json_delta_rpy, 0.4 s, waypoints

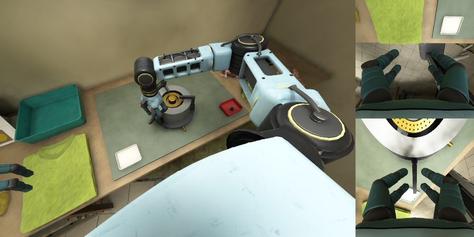R 437 -136 175, -1 0 -100, -92 -40 0, 25, tips 18 -21 131, 19 21 131, -19 21 131, -19 -20 131. L 347 294 314, 0 -3 -100, -11 -99 3, 62, tips 19 39 131, 19 -39 131, -19 -39 131, -19 39 131. Base. Head -34 59. Camera 110 -37 665, 43 -29 -86, -56 -83 0

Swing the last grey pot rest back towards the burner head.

{"right": {"position": {"x": 0.2, "y": 0.0, "z": -20.6}, "rotation": {"roll": -0.1, "pitch": -0.1, "yaw": -0.9}, "thumb": {"thumb_x": 0.0, "thumb_y": -0.1, "thumb_z": 0.0}, "index": {"index_x": 0.0, "index_y": 0.1, "index_z": -0.1}, "middle": {"middle_x": 0.0, "middle_y": -0.4, "middle_z": -0.1}, "ring": {"ring_x": 0.0, "ring_y": -0.1, "ring_z": -0.1}}, "left": {"position": {"x": -0.4, "y": -1.1, "z": 0.5}, "rotation": {"roll": -0.4, "pitch": 0.0, "yaw": 0.0}, "thumb": {"thumb_x": 0.0, "thumb_y": -0.3, "thumb_z": 0.0}, "index": {"index_x": 0.0, "index_y": 0.5, "index_z": 0.6}, "middle": {"middle_x": 0.0, "middle_y": -0.3, "middle_z": 0.0}, "ring": {"ring_x": 0.0, "ring_y": 0.3, "ring_z": 0.0}}, "base": {"forward": 0.5, "left": 0.4, "turn_left": 0.0}}
